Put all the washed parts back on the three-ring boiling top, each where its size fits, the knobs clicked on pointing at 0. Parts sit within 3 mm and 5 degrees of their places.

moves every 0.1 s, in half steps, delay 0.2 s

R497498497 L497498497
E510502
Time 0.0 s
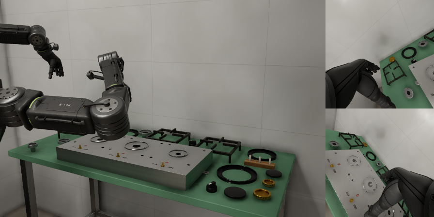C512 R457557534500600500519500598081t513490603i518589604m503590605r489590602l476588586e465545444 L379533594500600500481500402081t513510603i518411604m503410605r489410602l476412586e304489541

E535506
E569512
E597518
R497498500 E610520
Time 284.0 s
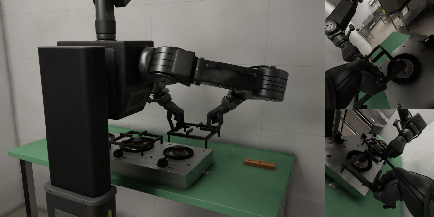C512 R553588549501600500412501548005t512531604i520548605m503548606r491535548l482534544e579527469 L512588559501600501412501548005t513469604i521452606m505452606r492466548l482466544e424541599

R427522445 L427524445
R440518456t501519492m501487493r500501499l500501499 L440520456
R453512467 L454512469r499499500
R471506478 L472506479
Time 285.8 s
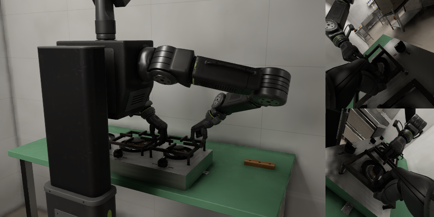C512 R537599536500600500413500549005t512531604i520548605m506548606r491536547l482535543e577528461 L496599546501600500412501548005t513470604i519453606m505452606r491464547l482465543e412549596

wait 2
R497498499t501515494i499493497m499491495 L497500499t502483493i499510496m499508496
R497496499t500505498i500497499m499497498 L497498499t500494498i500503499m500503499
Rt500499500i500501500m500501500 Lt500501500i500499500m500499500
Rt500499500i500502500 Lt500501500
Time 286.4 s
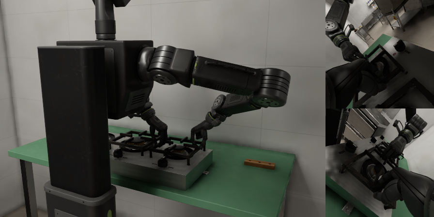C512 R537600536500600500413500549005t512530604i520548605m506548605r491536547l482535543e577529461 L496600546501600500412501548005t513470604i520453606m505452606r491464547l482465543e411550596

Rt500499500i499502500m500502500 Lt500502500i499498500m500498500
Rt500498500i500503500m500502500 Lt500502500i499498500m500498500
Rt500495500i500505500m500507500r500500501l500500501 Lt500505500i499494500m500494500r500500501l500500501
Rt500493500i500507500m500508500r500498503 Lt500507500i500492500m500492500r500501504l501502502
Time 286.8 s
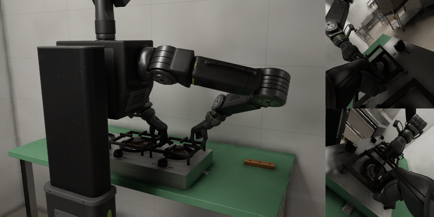C512 R537599536500600500413500549009t512528604i520550605m506550606r491536547l482535543e577528461 L496600546501600500412501548009t513472605i520451606m505450606r491464547l482465543e412549596

Rr500499505l500499503 Lr500501503l500501504
Rm499503500r500499503l501498505 Lt500503500r500501506
Rr500500502 Ll500500502
R497496499r500500502l500500503 L497496499m500500499l500500501
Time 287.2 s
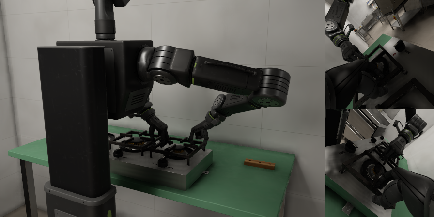C512 R537599536500600500413500549023t512521604i520557605m506558606r491534551l481534545e577528461 L496600546501600500412500548023t513479605i519443606m505443606r491465551l482467546e412549596

R497484499l500500501 L497484499l501500501
R497468499r500500502l500500501 L497468499r500500501l501500501
R497454499r500500502l500500501 L497454499l501500501
R497446499 L497448499l500500501
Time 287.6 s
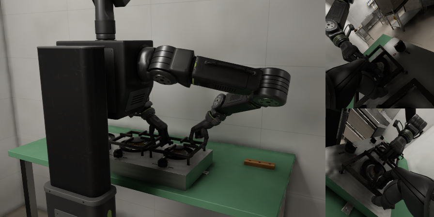C512 R537598536500600500413500549025t512521604i520557605m505558606r491534553l482533548e577528461 L496599546501600500412501548024t513479605i519442606m505442605r491466554l482467547e412549596

R497448499r500500502 L497448499l500500501
R497454499l501500501 L496456498l500500501
R498468501 L497468499l500500501
hold
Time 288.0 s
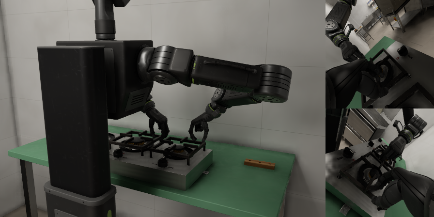C512 R537590536500600500413500548025t512521604i520557605m505558606r492534555l482533549e577526459 L496591546501600500412500548024t513479605i519442606m505442605r491466555l482467549e412546597

hold
Ll501500501
hold
hold
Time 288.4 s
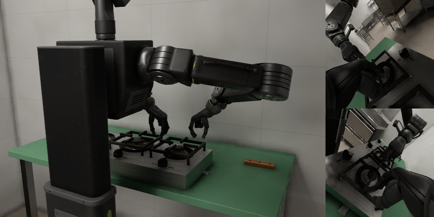C512 R537588536500600500413500549025t512521604i520557605m505558606r492534556l482533550e577524458 L496588546501600500412500548024t513479605i519442606m505442605r491466555l482467550e413544598

B500503500
B498510500
B496522500
L491498501 B494534500
B493544500
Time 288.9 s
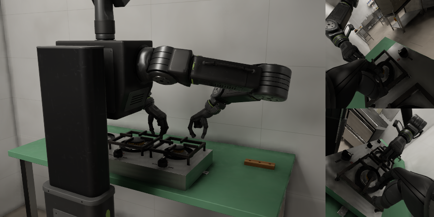C512 R535588537500600500413500549025t512521604i520557605m505558606r492534556l482533550e576524459 L494588547500600500412500548024t513479605i519442606m505442605r491466555l482467550e411544599

B491552501
B490558501
B489563500
B489565500
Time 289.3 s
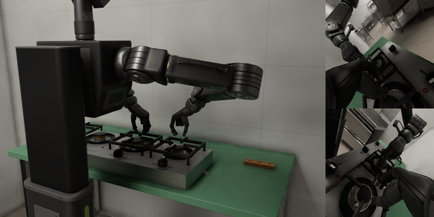C512 R515587544500600500412500548025t512521604i520557605m505558606r492534556l482533550e559525465 L474588554501600500412501548024t513479605i519442606m505442605r491466555l482467550e393544605

B489565501
B490562501
R499500498 B490557500
R501500497 B491551500
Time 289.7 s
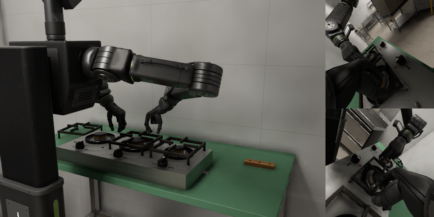C512 R488587553500600500412500548025t512521604i520557605m505558606r492534556l482533550e532524474 L447588563501600500412501548024t513479605i519442606m505442605r491466555l482467550e367544614

B493543500
B495533500
B496521500
B498510501
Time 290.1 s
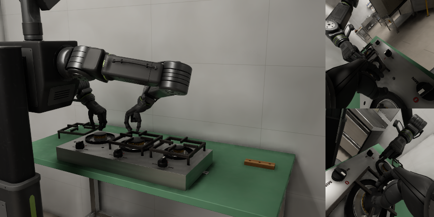C512 R469587559501600500412500548025t512521604i520557605m505558606r492534556l482533550e511524482 L428588570501600500412501548024t513479605i519442606m505442605r491466555l482467550e346544621

hold
hold
hold
hold
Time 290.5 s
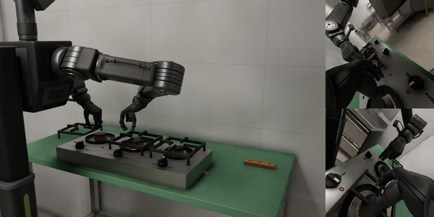C512 R464588561500600500412500548025t512521604i520557605m505558606r492534556l482533550e505524484 L423588571501600500412501548024t513479605i519442606m505442605r491466555l482467550e340544623

hold
L485500518t500501500m500499500
R497500502t501499500i500501500m500501500 L477504536500498500500
R486502515 L461508566
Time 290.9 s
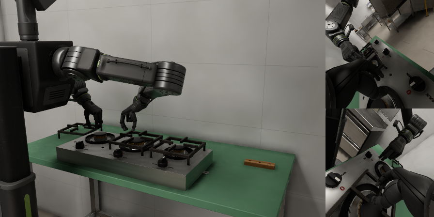C512 R464588561500600500412500548025t512521604i520557605m505558606r492534556l482533550e506524484 L423588571501600500412501548024t513479605i519442606m505442605r491466555l482467550e340544623

R470504536500498500500 L448512587500496500500
R450508561500496500500 L437512607500496500500
R435512583 L431514617500494500500
R423514599500496500500 L430514623500494500500
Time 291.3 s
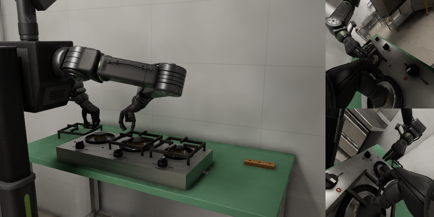C512 R462588564500600500412500548026t513520604i520558605m505559606r492534556l482533550e506526486 L417590582501600500412501547026t513480605i519442606m505441605r491466555l482467550e331541624

R414516609500494500500 L428514624500494500500
R410516613502494499500 L428514624
R408516617502494499500e466546646 L426514625500494500500
R408516617502494499500e456536645 L426516625
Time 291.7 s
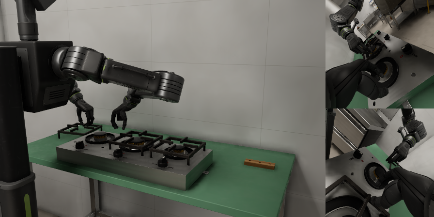C512 R450591580500600499411500545027t513520604i520558605m505559606r492534556l482533550e506534504 L406592601501600500410501544026t513480605i519442606m505441605r491466555l482467550e315536622

R408516617502494499500 L426516625501494502500
R408516617502494499500 L428516624
R410518616 L428514624503494501500
R410516616503494501500 L430514623
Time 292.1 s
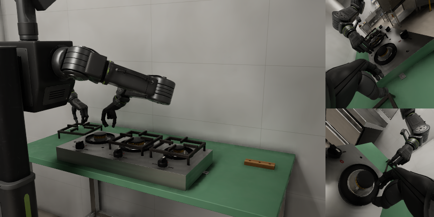C512 R435594598500600499409501542027t513520604i520558605m505559606r492534556l482533550e499541527 L394595621501600499409501541026t513480605i519442606m505441605r491466555l482467550e305532618

R410516616 L430514623502494499500e495496499
R410516616503494501500 L429514621500494500500
R411516615502494499500 L430514620
R418516607 L434512611501496502500
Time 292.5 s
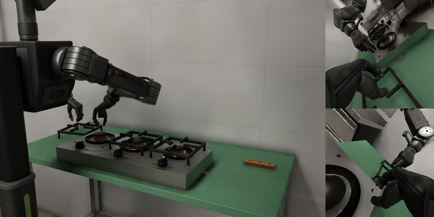C512 R423596615500600499408500539027t513520604i520558605m505559606r492534556l482533550e486545546 L384597638501600500408501539026t513480605i519442606m505441605r491466555l482467550e301532617

R425514595502496499500 L443510597501496502500
R440510573 L456508576
R456506553503498501500 L469506555
R476502530 L481502531503498501500
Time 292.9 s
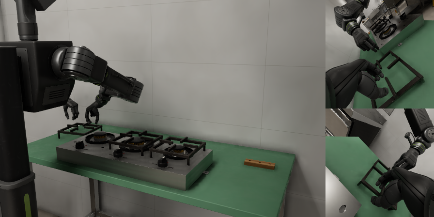C512 R407599634500600499407501536027t513520604i520558605m505559606r492534556l482533550e467546562 L372599658501600499407501537026t513480605i519442606m505441605r491466555l482467550e303533618

L492500514
hold
hold
hold
